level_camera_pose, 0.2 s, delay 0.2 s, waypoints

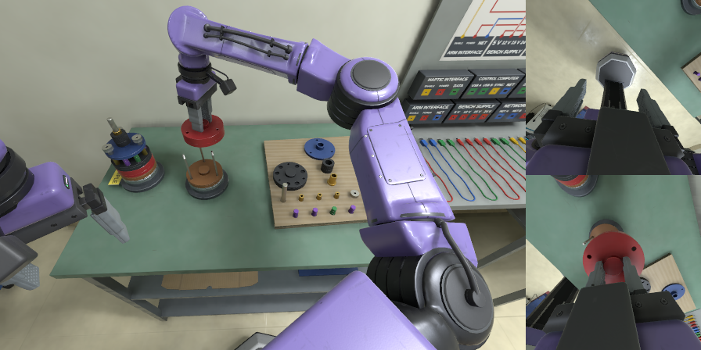R -160 359 503, -10 99 4, 34 0 94, 35. L -239 286 120, 0 100 0, 82 0 57, 94. Base. Head -34 49. Camera 593, 0 75 66, 100 0 0
R460590376490599504534500594035 L440571280500600500582500557094 B500500500 E500500

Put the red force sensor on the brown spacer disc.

R452588372489599503533500594026 B501500499 E502499
